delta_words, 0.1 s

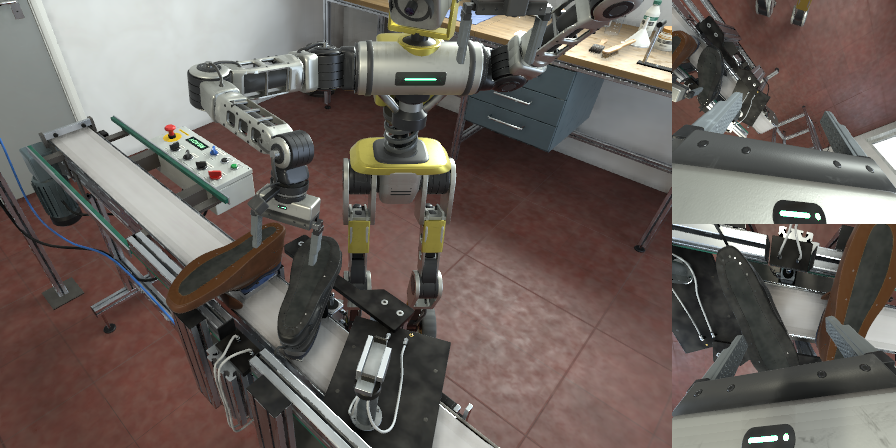R -96 621 646, -11 98 -17, -93 -4 36, 110. L 281 294 796, 0 100 0, 100 0 2, 110. Camera 842, 0 65 76, 100 -1 0

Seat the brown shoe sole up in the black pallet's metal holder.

R left 46 down 7 away 27 tipaway 13 cw 9 tipright 7 L right 0
